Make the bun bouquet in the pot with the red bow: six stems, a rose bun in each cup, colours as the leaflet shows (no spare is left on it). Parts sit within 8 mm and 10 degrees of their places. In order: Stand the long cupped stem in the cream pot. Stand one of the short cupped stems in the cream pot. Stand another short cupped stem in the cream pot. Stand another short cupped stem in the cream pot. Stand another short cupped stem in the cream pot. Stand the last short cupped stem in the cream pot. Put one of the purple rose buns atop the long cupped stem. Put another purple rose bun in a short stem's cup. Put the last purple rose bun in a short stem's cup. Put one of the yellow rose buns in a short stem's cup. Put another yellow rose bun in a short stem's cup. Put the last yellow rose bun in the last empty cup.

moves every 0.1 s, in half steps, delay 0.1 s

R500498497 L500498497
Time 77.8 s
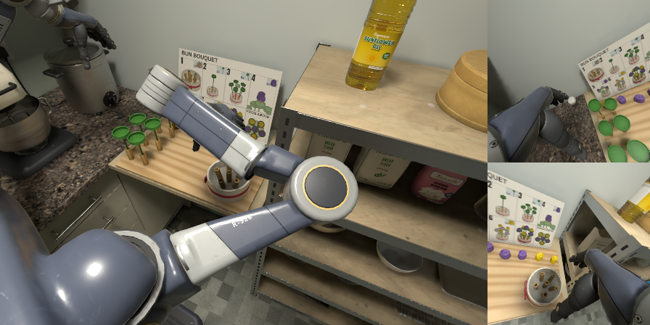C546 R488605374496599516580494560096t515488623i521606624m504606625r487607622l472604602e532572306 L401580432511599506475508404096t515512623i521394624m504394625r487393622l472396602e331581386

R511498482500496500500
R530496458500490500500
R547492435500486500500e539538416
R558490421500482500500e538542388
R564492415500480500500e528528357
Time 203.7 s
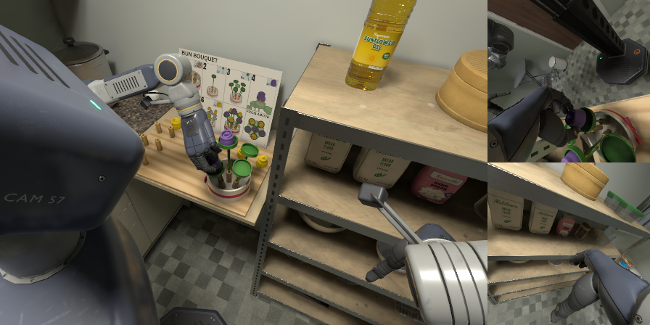C546 R571602295497599517586493551096t515488623i521606624m504606625r487607622l472604602e565589204 L484619368540589523495477597032t515476624i523428625m507428625r490458559l479460554e394591389

hold
hold
hold
hold
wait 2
L498508501500500503500
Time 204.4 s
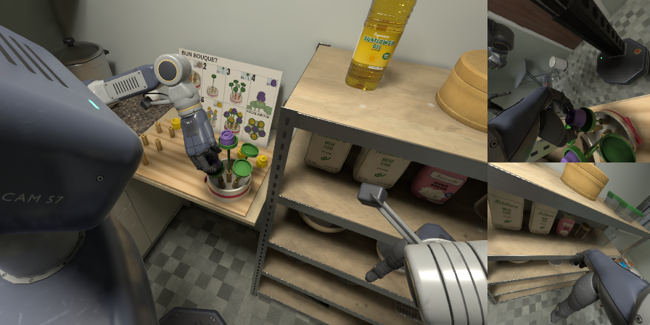C546 R571601295497599517586493551096t515488623i521606624m504606625r487607622l472604602e564589204 L484619368540589523495477597032t515476624i523428625m507428625r490458559l479460554e394591389

L498516504498500504500
L501520504
L502520506498500501500t500498500i500502500
L501514504t500499500i500501500m500501500
L500506500t500501500i500499500m500499500e500494500
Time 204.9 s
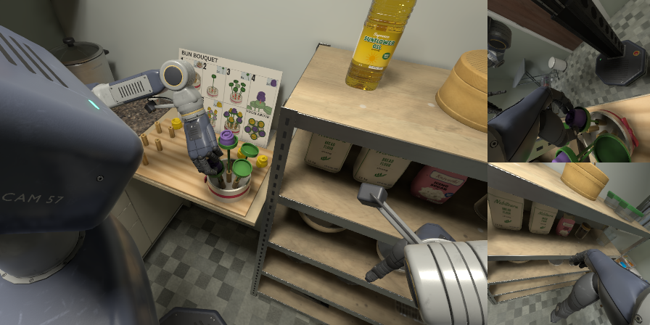C546 R571601295497599517586493551096t515488623i521606624m504606625r487607622l472604602e564589204 L485624370538590521495479598033t515476624i523428625m507429625r490458559l479460554e395593389

L499502498t500502500i500497500m500497500e500496500
Lt500503500i500496500m500496500e500498500
Lt500504500i500496500m500496500
Lt500505500i500498500r500500502l500500502
Li500499500m500498500r500500503l500500503
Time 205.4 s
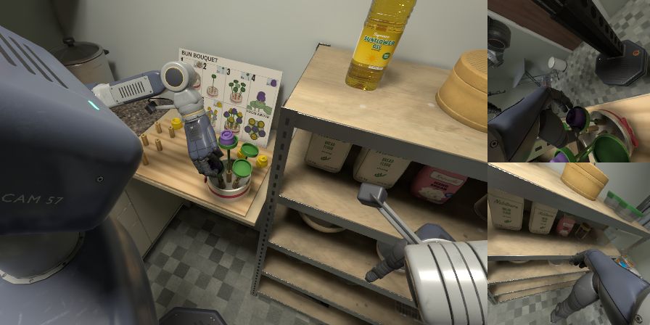C546 R571601295498599517586493551096t515488623i521606624m504606625r487607622l472604602e565589204 L485624370538590521495479598042t515481624i523423625m507424625r490458560l479460554e395593389

Lt500503500r500499503
L497490497t500504500i500497500m500497500r500500502
L493474495r500500502l500500502
L489464499500496500500t500504500i500496500m500497500
L481464511499490498500i500498500r500500502
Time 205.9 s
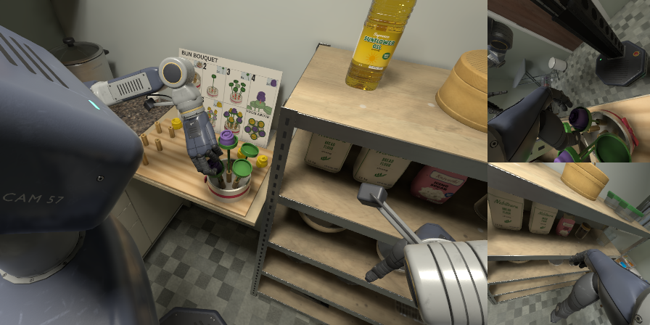C546 R571601295497599517586493551096t515488623i521606624m504606625r487607622l472604602e565589204 L484621370538590522495479598050t515486624i523421625m507420625r490458563l478460558e395591389

L472468535496484498500r500501501l500501501e470494484
L464474560493476495500r500501501e459500474
L460486576493470495500r500501501l501501501e458508470
L464502587493466495500e468522475
L471516591493464495500e477520480
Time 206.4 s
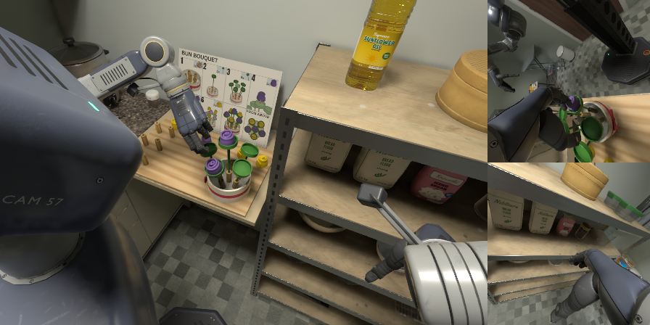C546 R571601295498599517586493551096t515488623i521606624m504606625r487607622l472604602e565589204 L475615387536590526470485594053t515488624i523419625m507419625r490459565l479461560e385592382

L478526591493464495500e484520485
L485534590495466497500e493524492
L488542587496466495500e495524494
L491550582496464495500
L493558577496464495500
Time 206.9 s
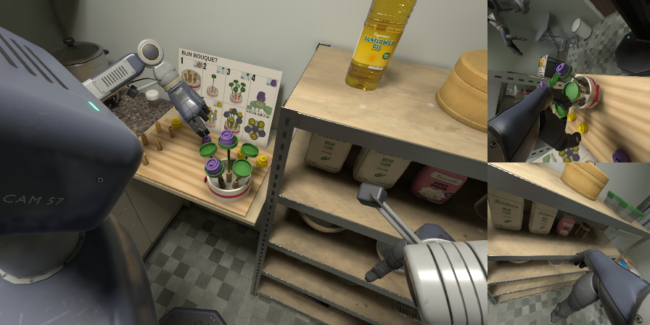C546 R571602295497599517586493551096t515488623i521606624m504606625r487607622l472604602e565589204 L471626412530590531440493580053t515488624i523419625m507419625r490459566l479461560e382599379

L497564574496466495500
L499570572497466497500e508528501
L500572571497464497500
L499574569496464495500
L500568558496470495500
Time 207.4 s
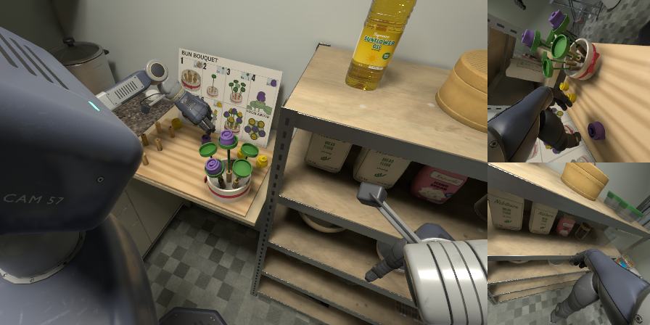C546 R571601295498599517586493551096t515488623i521606624m504606625r487607622l472604602e565589204 L470645433522591535417499556053t515488624i523419625m507419625r490459566l479461560e386609380

L500558540499480498500e515526503
L499540520500490500500e508514501
L498516504e503504500
L500500497
L500496497
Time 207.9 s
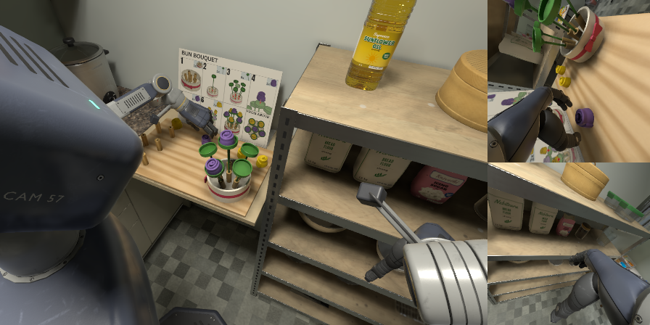C546 R571601295498599517586493551096t515488623i521606624m504606625r487607622l472604602e564589204 L470655439519591536412500547053t515488624i523419625m507419625r490459566l479461560e388613380

hold
hold
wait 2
L500512497t500497500i500501500
L500526497t500493500i500503500m499502500r500500498l500499498
L502530499499498498500t500498500i500501500m499500500r500500501l500499500
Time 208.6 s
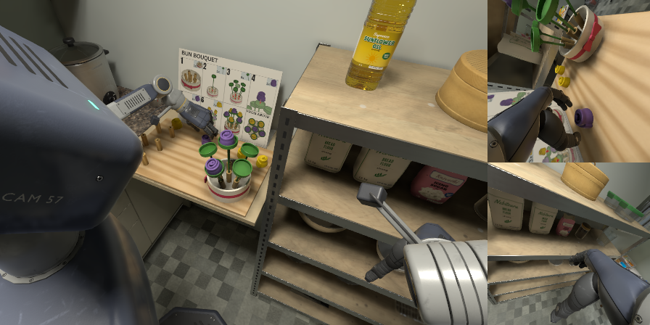C546 R571601295497599517586493551096t515488623i521606624m504606625r487607622l472604602e565589204 L470657439519591536412500548052t515486624i523420625m507419625r490459565l479461560e388613380

L502526499t500496500i500503500m500502500r500500499l500500499
L500518497t500494500i500507500m500507500r500500501l500501501
L497508497t500490500i500512500m500511500
Lt500495500i500507500m500511500
Lt500499500i500500499m500498500
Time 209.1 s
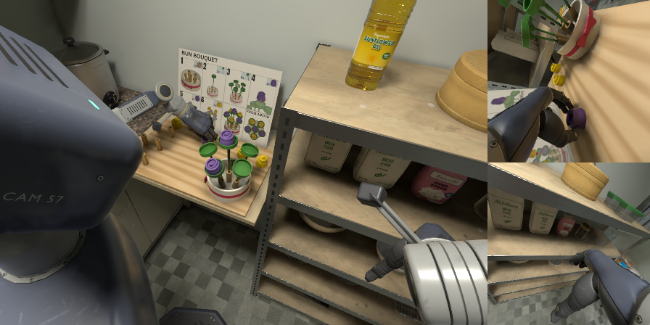C546 R571601295497599517586493551096t515488623i521606624m504606625r487607622l472604602e565589204 L470662439519591536412500547035t515479624i524428626m506429625r490460566l478461559e389617379

Lt501496499r500500497l501499498
Lt501492499i500503500m500499500
Lt501494499m500503500r500500497l501500497
L500496497t500496500i499506500r500500497l500500498
L500484497l500500498
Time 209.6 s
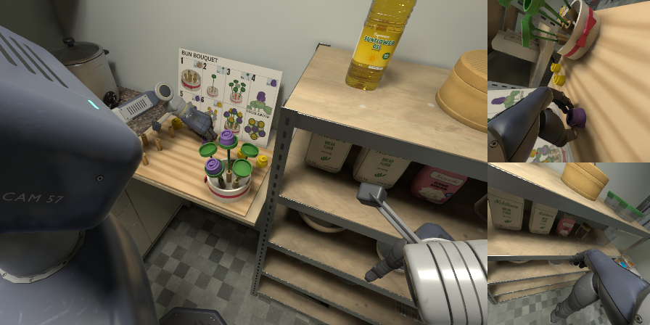C546 R571601295498599517586493551096t515488623i521606624m504606625r487607622l472604602e565589204 L470662439519591536412500547034t515477624i524427626m506428625r490460562l479461556e389617379

L499470498t501496499r500499498l500499498
L499466498t501494499i500505499r500499498e495478507
L500470497
L500482497
hold
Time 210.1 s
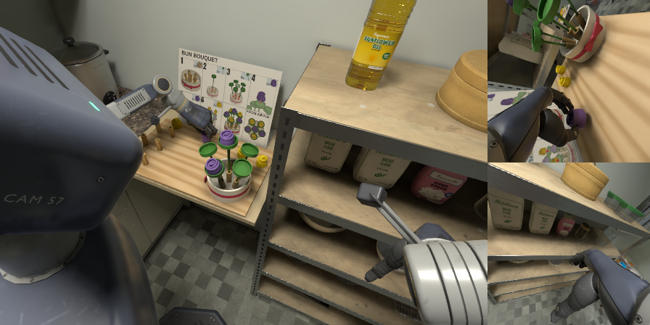C546 R571601295497599517586493551096t515488623i521606624m504606625r487607622l472604602e565589204 L470655439519591536412500547033t515476624i524428626m506428625r490459559l479460554e388613380

hold
L499498498
L500494497
L510472487497500500500
L521446472493498501500m500502499l500500499
L533426458489498502500e503458516
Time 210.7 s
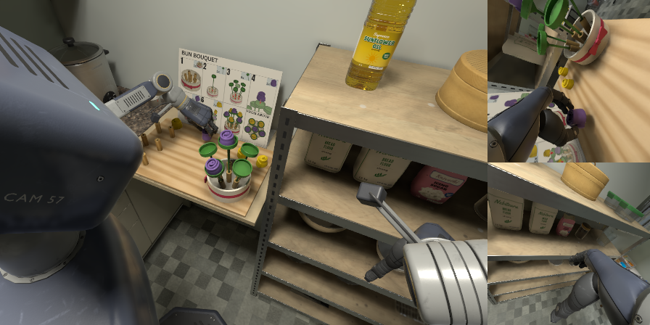C546 R570601295498599517586493551096t515488623i521606624m504606625r487607622l472604602e565589204 L473649436519592533411502546032t515476624i524429625m506429625r490459559l479460554e388611381

L539416450484498500500e506450519
L542412445483498499500
L544414444484498500500
L544416444484496500500e521454521
L544422441484496500500e517452517
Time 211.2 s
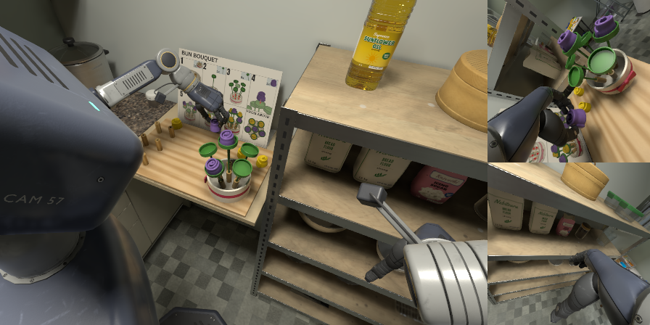C546 R571601295497599517586493551096t515488623i521606624m504606625r487607622l472604602e565589204 L483628423518596521410507544032t515476624i524429625m506429624r490459559l478460553e390600385

L546440431484498500500e517466514
L546460428486498499500e519480513
L533488443489498499500e512490508
L518508463
L506510482497500500500
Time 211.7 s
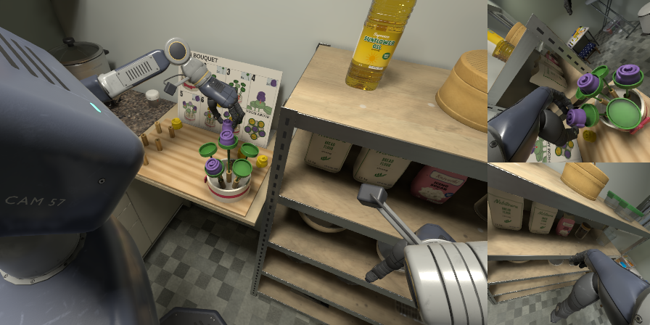C546 R571602295497599517586493551096t515488623i521606624m504606625r487607622l472604602e565589204 L494618406517598510409511540032t515476624i524429625m506429624r490459559l478460553e394592389

hold
L499500498499500498500
hold
hold
hold
hold
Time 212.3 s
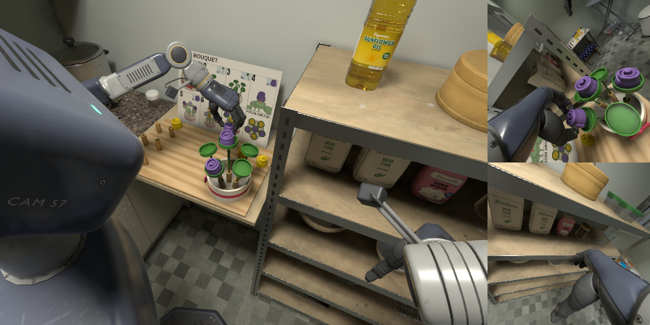C546 R571601295497599517586493551096t515488623i521606624m504606625r487607622l472604602e565589204 L495619405517598509409512540032t515476624i524429625m506429624r490459559l478460553e394593389

L499508496498500501500
L501518492500500503500
L501522492
L499520490t501496499i499503499m500500501
L498514491t500499500i500501500m500500501
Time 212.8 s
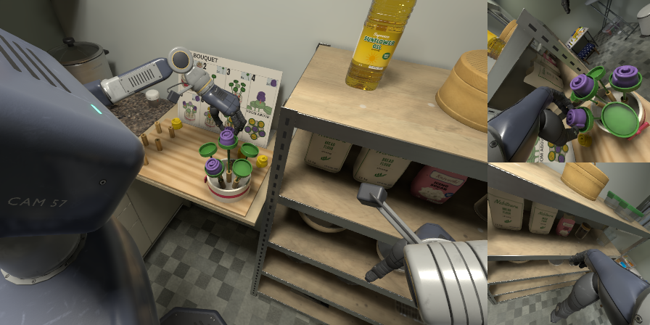C546 R571601295497599517586493551096t515488623i521606624m504606625r487607622l472604602e565589204 L495623404516598508409511540032t515476624i524429625m506429625r490459559l478460553e394595388

L498508494t500501500i500499500m500499500
Lt500502500i500498500m500498499
Lt500504500i500497500m500496499
Lt500504500i500496500m500495500
Lt500505500i500496500r500500502l500500502
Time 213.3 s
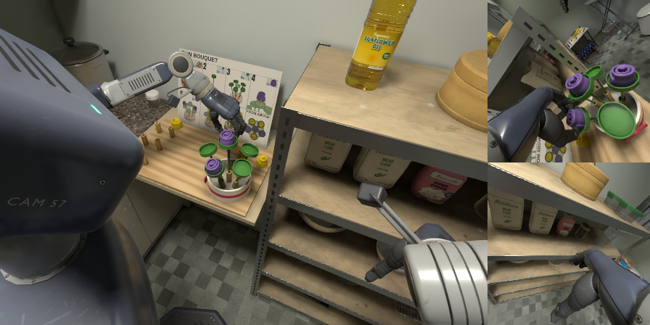C546 R571601295497599517586493551096t515488623i521606624m504606625r487607622l472604602e565589204 L495625403516598508409511540039t515480624i524425625m506425624r490459559l478460553e394596388

Lt500504500i500497500m500498501r500501505
L500496500t500504500i500497500m500497501
L501482504t500504500i500497500m500497500r500501504l500500502
L501470510500502500500t500504500i500497500m500497500e512478508
L507474515500506500500m500497500l500500502
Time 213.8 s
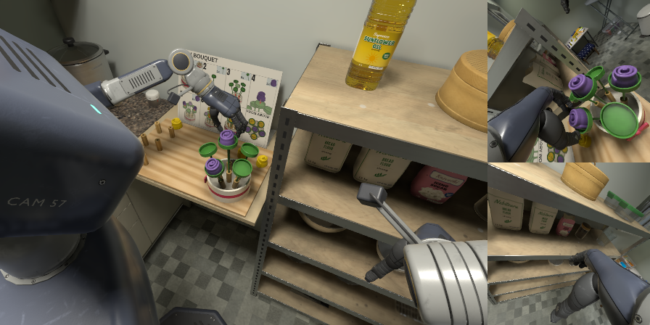C546 R571601295497599517586493551096t515488623i521606624m504606625r487607622l472604602e565589204 L495621404516598508410511541051t515486624i524420625m506420625r490460565l478460557e395593389

L517486520503510500500r500500501
L533500527509516498500i500499500m500499500l501501503
L547514530510524497500l501501502
L552534527512528495500e563514525
L551548519513530494500
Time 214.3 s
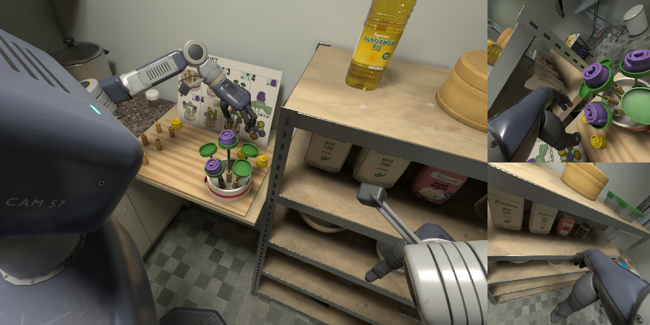C546 R571601295498599517586493551096t515488623i521606624m504606625r487607622l472604602e565589204 L506623412520597512419510557053t515487624i524419625m506419625r490460566l479461559e408595395

L549558511513530494500
L545562506513530494500
L544564505515530495500e558526509
L544564502515530495500e558524506
L540566497513530494500e551530501
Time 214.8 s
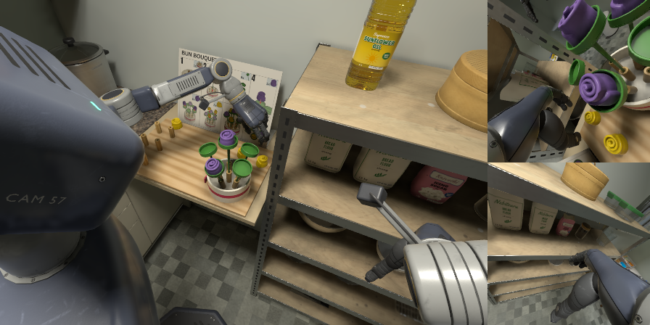C546 R571601295498599517586493551096t515488623i521606624m504606625r487607622l472604602e564589204 L519641415529594516439505579053t515487624i524419625m506419625r490460566l479461559e423603397

L533566493513528494500e543532497
L521558487510522494500e526526496
L508546485507514496500e510526494
L501526489e500516494
L498506494502500499500
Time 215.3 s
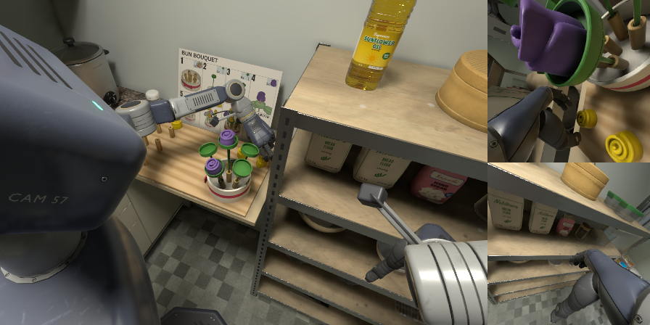C546 R571601295497599517586493551096t515488623i521606624m504606625r487607622l472604602e564589204 L525655412536592518454500589053t515487624i524419625m506419625r490460566l479461559e429610396

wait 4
L499498498
hold
hold
L497512500t500497500i500501500m500501500
L496526501t501493500i500503500m500503500r500499498l500500498
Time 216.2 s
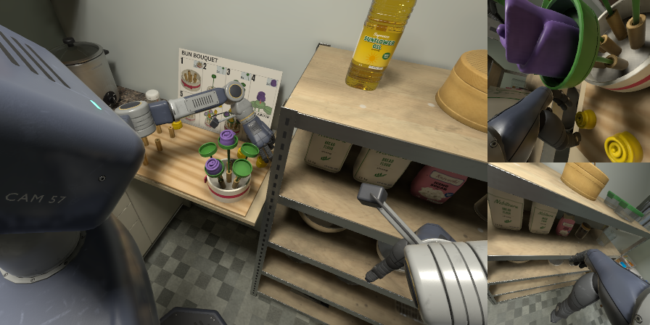C546 R571601295497599517586493551096t515488623i521606624m504606625r487607622l472604602e564589204 L525656412536592518454500589053t515487624i524419625m506419625r490460566l479461559e428611396

L496532501t500498500i500501500m500501500r500499500l500501500
L496528501t500496500i500503500m500503500r500500498l500500499
L496516498t500494500i500507500m500507500r500500501l500500501
L497506497t500490500i500512500m500512500
Lt500498500i500502500m500502500
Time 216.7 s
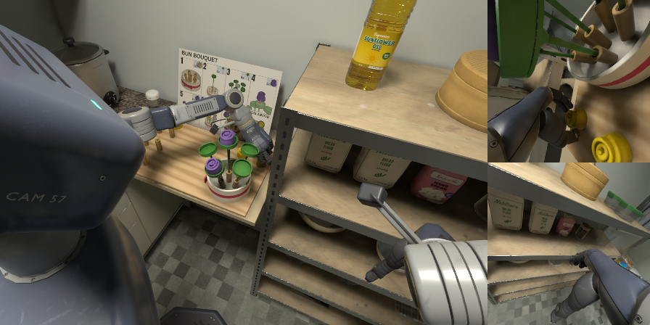C546 R571601295497599517586493551096t515488623i521606624m504606625r487607622l472604602e564589204 L524662412536591519454500589036t515478624i524427626m506427625r490460566l479461559e428614395

Lt500496499i499501499m500500499r500500498l500499498
Lt501495499r500500497l501500497
Lt501493499i500504499m500503499l501500497
Li500505500m500504500r500500497l500500498
L499496498l500499498
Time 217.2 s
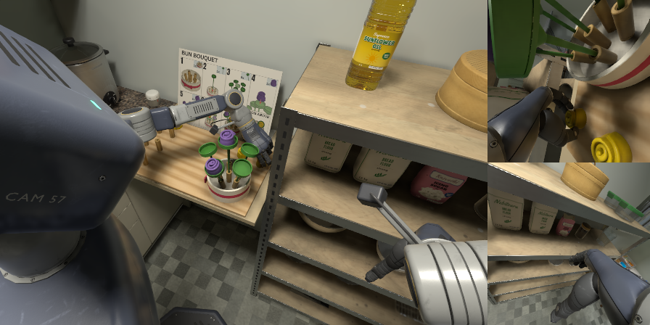C546 R571601295497599517586493551096t515488623i521606624m504606625r487607622l472604602e564589204 L524662412536592518454500589035t515477624i524427625m506428625r491460562l479461556e428614395

L499484498r500500497l500499498
L499470498m500502499r499499498
L497466500e500480506
L497470500e500480506
L499482498
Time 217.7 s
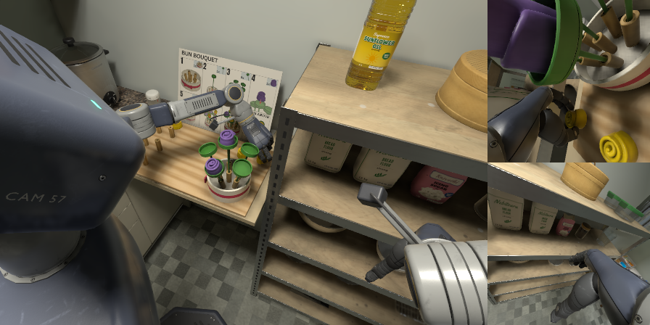C546 R571601295497599517586493551096t515488623i521606624m504606625r487607622l472604602e564589204 L524656413536592519454500589033t515477624i524428626m506429625r490459560l479460554e428611396

hold
hold
hold
hold
L503470503501504502500
L507440505501510504500
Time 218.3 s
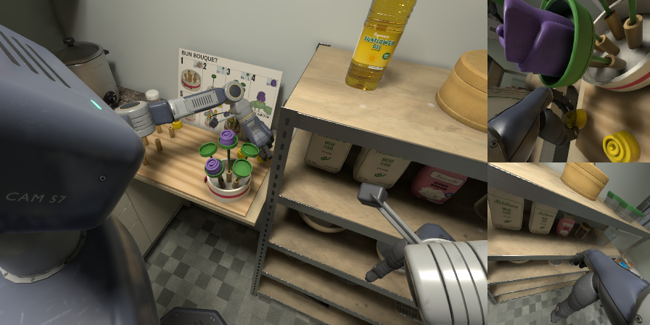C546 R571601295497599517586493551096t515488623i521606624m504606625r487607622l472604602e564589204 L525653413536592518455500589033t515476624i524428625m506429625r490459560l479460554e429609397

L506418495501514504500e529446512
L501408480504518505500
L493404467505520506500
L488406458505520506500
L480416449507518505500e501448504
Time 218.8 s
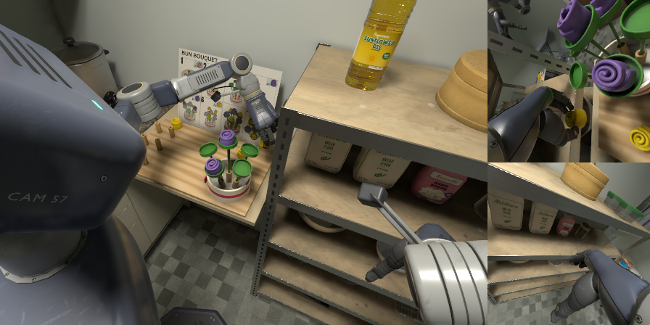C546 R571601295497599517586493551096t515488623i521606624m504606625r487607622l472604602e564589204 L524628407534593516470494595032t515476624i524428625m506429625r490459560l479460554e434595399

L475428437507518505500
L467446425507520508500
L461464415507520508500e480478499
L457482410507520508500e480480499
L457492410508520509500e486486499
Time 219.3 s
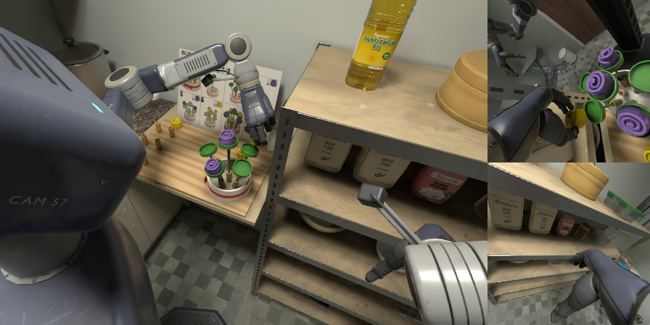C546 R571601295497599517586493551096t515488623i521606624m504606625r487607622l472604602e565589204 L515616386531594517489486598032t515476624i524428625m506429625r490459560l479460554e428586399

L460500413510518512500e496482498
L463508421509514513500e502484499
L473518447506510510500
L482522473505506506500
L491516489
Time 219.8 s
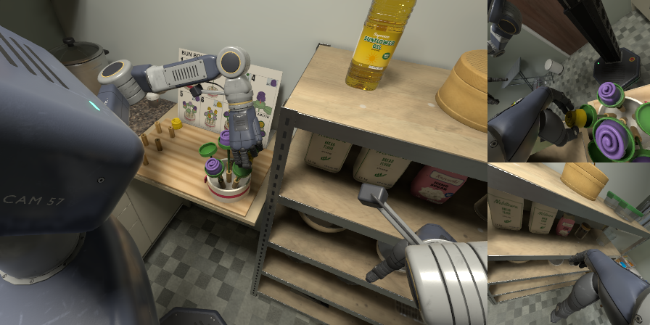C546 R571601295497599517586493551096t515488623i521606624m504606625r487607622l472604602e564589204 L507619369524595521502477597032t515476624i524428625m506429625r490459560l479460554e427583398

hold
L497498500498500501500
hold
hold
hold
L499500498
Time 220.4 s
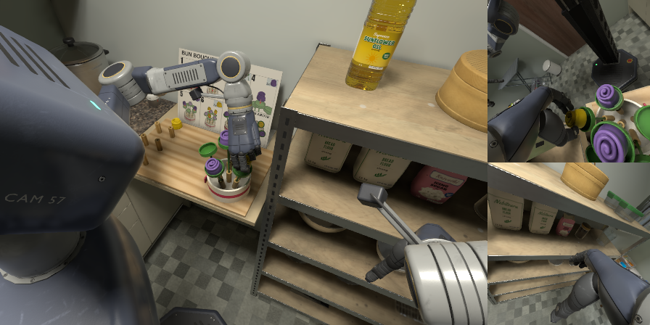C546 R571601295497599517586493551096t515488623i521606624m504606625r487607622l472604602e564589204 L507619369523595521503478597032t515476624i524428625m506429625r490459560l479460554e427584398

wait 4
Lt499496499i500504499m500502500r500499499l500500499
hold
L497500500
hold
hold
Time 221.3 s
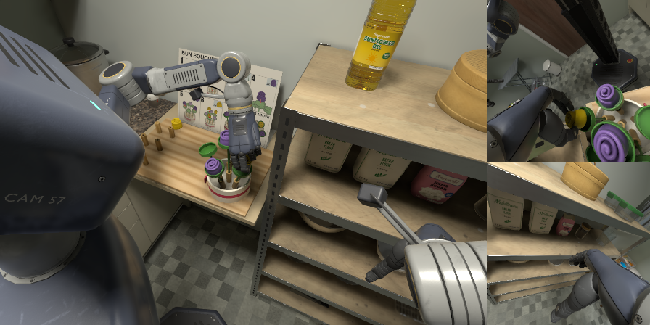C546 R571601295497599517586493551096t515488623i521606624m504606625r487607622l472604602e564589204 L507620369523595521503478597032t514476624i524429625m506429625r490458559l478460553e427584399

Lt501495500i499502500
hold
L498508501501500502500
L498516504t501494499i500504499m500502500
L497520505501500502500
